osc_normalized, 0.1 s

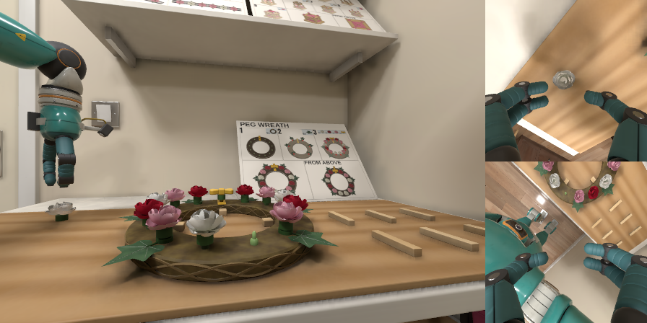R 300 -143 1169, -1 1 -100, 70 -71 -1, 49, tips 0 -33 130, 12 32 131, -12 32 131. L 582 269 934, -1 0 -100, -75 -66 1, 49, tips 0 34 130, 12 -32 131, -12 -32 131. Base. Head -9 0. Camera 184 -14 981, 99 -16 0, -16 -99 0

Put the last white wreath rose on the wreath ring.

[0.000, 0.000, 0.000, 0.000, 0.000, 0.000, 0.22, 0.000, 0.000, 0.000, 0.000, 0.000, 0.000, 0.000, 0.000, 0.000, 0.001, 0.004, -0.011, 0.000, 0.000, 0.000, 0.22, 0.000, 0.000, 0.000, 0.000, 0.000, 0.000, 0.000, 0.000, 0.000, 0.000, 0.000, 0.000, 0.000, 0.000]
